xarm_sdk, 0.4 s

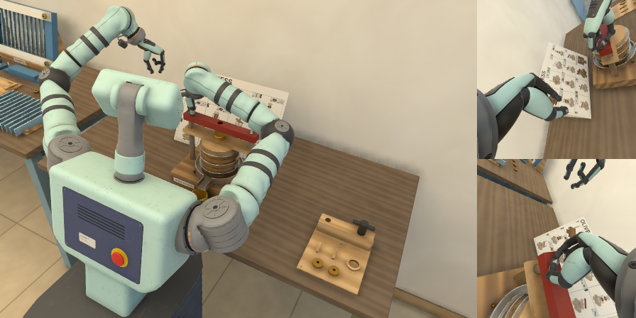R 510 116 1042, 0 0 -100, 76 65 0, 4, tips 14 27 90, 16 49 92, 5 38 54. L 579 303 1119, -1 0 -100, -65 76 1, 6, tips 13 -26 104, 13 -53 105, 6 -36 62. Base. Camera -395 -504 1720, 71 34 -62, 46 -88 5
right.set_servo_cartesian([510.5, 115.8, 1041.5, 179.8, 0.1, 130.5])
right.set_gripper_position(41)
right.move_thumb(14.4, 26.7, 90.2)
right.move_index(15.9, 48.8, 91.7)
right.move_middle(5.2, 37.6, 54.1)
left.set_servo_cartesian([579.3, 303.3, 1118.6, 179.6, -0.3, -139.5])
left.set_gripper_position(67)
left.move_thumb(13.2, -25.7, 104.3)
left.move_index(12.7, -53.0, 105.3)
left.move_middle(5.7, -36.4, 62.4)
base.move(0.0, 0.0, 0.0)

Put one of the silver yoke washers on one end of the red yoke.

right.set_servo_cartesian([510.0, 115.9, 1041.4, 179.7, 0.1, 130.5])
right.set_gripper_position(81)
right.move_thumb(14.3, 23.5, 90.3)
right.move_index(15.9, 50.8, 91.8)
right.move_middle(5.2, 37.7, 54.0)
left.set_servo_cartesian([579.1, 303.3, 1118.6, 179.6, -0.3, -139.5])
left.set_gripper_position(72)
left.move_thumb(13.2, -25.6, 104.3)
left.move_index(12.6, -53.0, 105.2)
left.move_middle(5.6, -36.3, 62.4)
base.move(-0.1, 0.1, 0.0)
